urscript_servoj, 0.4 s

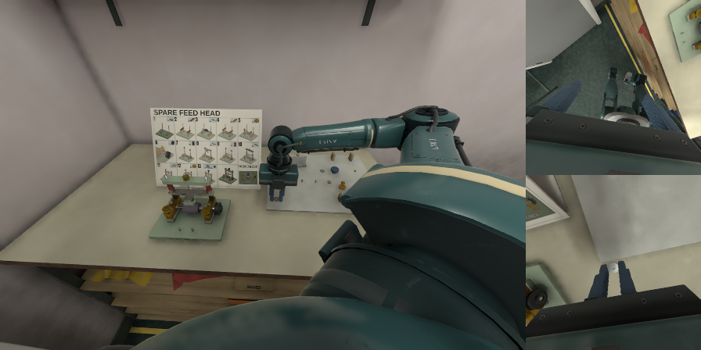R joints 90 81 -101 120 -95 80 85, 356 -356 906, 0 1 -100, -71 -70 -1, 18. L joints 136 50 -99 122 129 -97 73, 305 177 1165, 0 0 -100, 0 -100 0, 110. Torso joints 395. Base. Head -42 40. Camera 92 -57 1333, 57 -51 -64, -67 -74 0
servoj([1.5655, 1.4148, -1.7622, 2.1018, -1.6623, 1.3971, 1.4860]) # right
rq_move(212) # right
servoj([2.3719, 0.8778, -1.7196, 2.1344, 2.2521, -1.6992, 1.2655]) # left
rq_move(0) # left
set_torso([0.395])
set_base([0.000, 0.000, 0.0000])
set_head([-0.7348, 0.6970])

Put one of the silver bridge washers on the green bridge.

servoj([1.6309, 1.0964, -1.6856, 2.0836, -1.5691, 1.4962, 1.7780]) # right
rq_move(255) # right
servoj([2.3704, 0.8795, -1.7208, 2.1379, 2.2497, -1.6966, 1.2662]) # left
set_torso([0.396])
set_base([0.000, 0.000, -0.0005])
set_head([-0.7322, 0.6977])
